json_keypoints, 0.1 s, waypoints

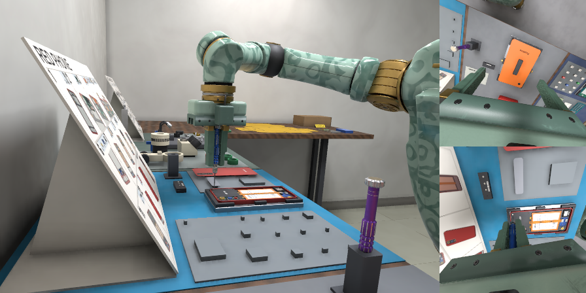R 558 -304 81, 0 0 -100, -100 -1 0, 13. L 535 224 234, 0 0 -100, 0 100 0, 110. Base. Camera 807 268 221, -40 -90 -18, -91 40 5
{"right": {"points": [558.3, -304.4, 201.2, 575.0, -304.2, 81.2, 541.6, -304.5, 81.2]}, "left": {"points": [535.3, 224.3, 354.3, 535.1, 289.4, 234.3, 535.2, 159.4, 234.2]}, "base": [0.0, 0.0, 0.000]}

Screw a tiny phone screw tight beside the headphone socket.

{"right": {"points": [558.3, -304.6, 202.3, 568.1, -301.8, 82.3, 548.5, -307.1, 82.3]}, "left": {"points": [535.6, 224.2, 354.1, 535.4, 289.2, 234.2, 535.5, 159.2, 234.1]}, "base": [0.1, 0.7, 0.000]}
